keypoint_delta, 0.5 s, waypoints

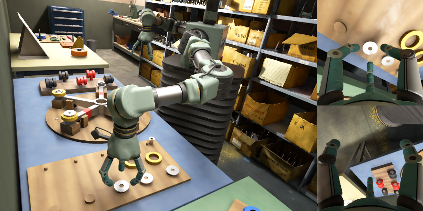R -58 324 1464, 0 100 0, -38 0 -93, 142, tips 0 -82 147, 71 41 147, -71 41 147. L -50 465 487, 0 100 0, -17 0 99, 57, tips 0 36 147, 31 -18 147, -32 -18 147. Base. Camera 523, 5 42 91, 99 -12 0

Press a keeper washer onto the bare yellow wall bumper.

R500500500 L500503499499501504501501495t500501500i500500500m500500500 B500500500
